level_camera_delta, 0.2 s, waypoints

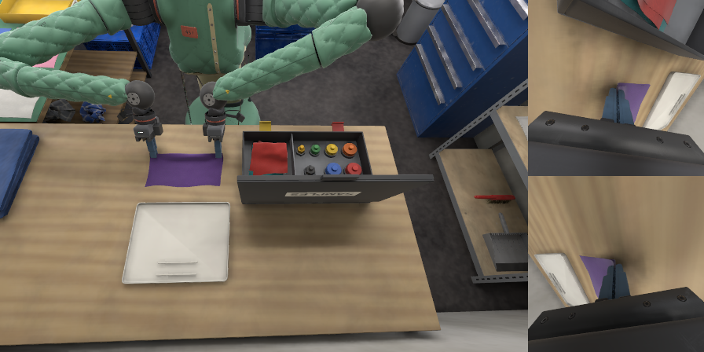R -363 799 451, 1 85 -53, -2 53 85, 2. L -131 799 457, 1 85 -53, 2 -53 -85, 2. Base. Camera 825, 4 91 42, 100 -4 0

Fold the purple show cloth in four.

R500500500500500500520 L500500500500500500520 B500500500
